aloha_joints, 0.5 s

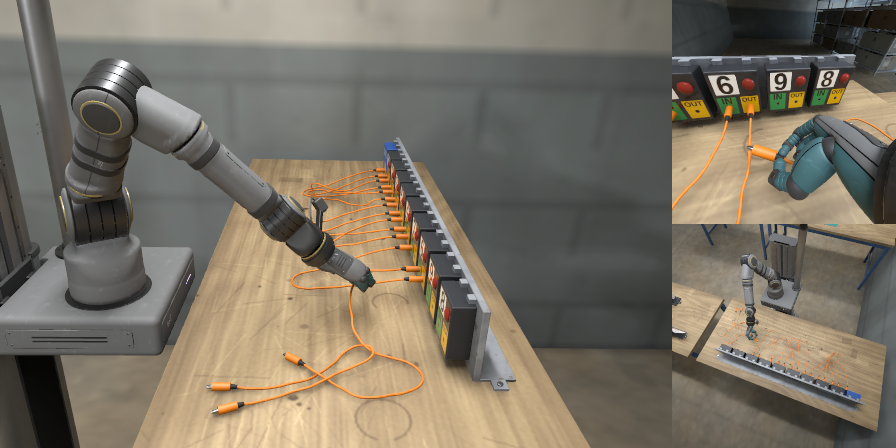R joints 61 31 57 124 57 -7 -27, 523 7 916, 24 59 -78, 82 -55 -17, 0, tips 14 28 90, 16 43 92, 6 37 56. Torso joints 539. Base. Camera 440 -879 1422, 4 92 -40, 100 -3 3
[1.057, 0.537, 0.986, 2.170, 1.002, -0.118, -0.468, 0.00, 0.014, 0.028, 0.090, 0.016, 0.043, 0.092, 0.006, 0.037, 0.056, 0.539, 0.000, 0.000, 0.000]

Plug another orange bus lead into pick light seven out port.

[0.344, 0.752, 0.943, 1.823, 1.594, -1.091, -0.091, 0.01, 0.015, 0.033, 0.088, 0.017, 0.039, 0.090, 0.006, 0.037, 0.055, 0.539, 0.000, 0.000, 0.000]
